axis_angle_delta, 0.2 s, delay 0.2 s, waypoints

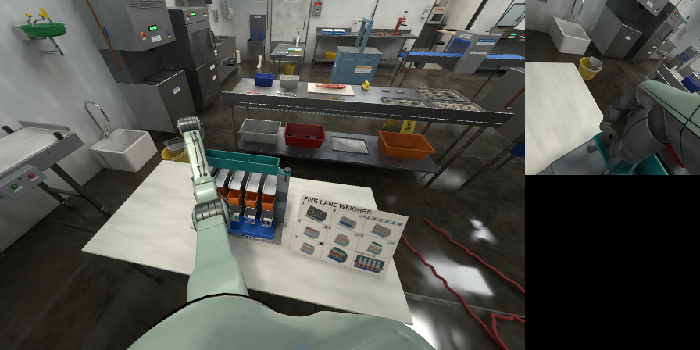R 857 -152 317, 1 1 -100, 98 -21 1, 0, tips 5 43 148, 36 69 150, 8 53 84, -13 50 75. Base. Head -33 45. Camera 98 -45 881, 59 -39 -71, -55 -83 0

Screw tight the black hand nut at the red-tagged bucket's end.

position: 0.0 0.0 0.0; rotation: 0.80 0.32 -0.51 0.2; thumb: 1.5 0.7 -0.3; index: -0.9 -0.7 -0.4; middle: 0.0 0.0 0.0; ring: 0.0 0.0 -0.1
base: 0.0 0.0 0.0
head: -0.2 0.0
